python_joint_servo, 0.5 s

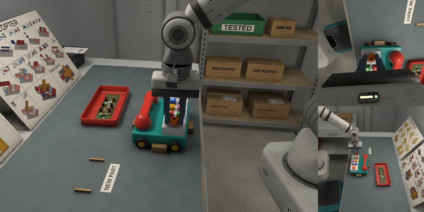R joints 9 5 122 0 53 -90, 446 -61 99, -1 0 -100, 99 -16 -1, 25. Torso joints 391. Camera 547 510 464, -9 -86 -49, -100 10 2
arm.servo_j([0.158, 0.094, 2.127, 0.002, 0.927, -1.566])
arm.gripper.move(0.025)
torso.move(0.391)

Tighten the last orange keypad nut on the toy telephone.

arm.servo_j([0.160, 0.094, 2.127, 0.006, 0.926, -1.142])
arm.gripper.move(0.016)
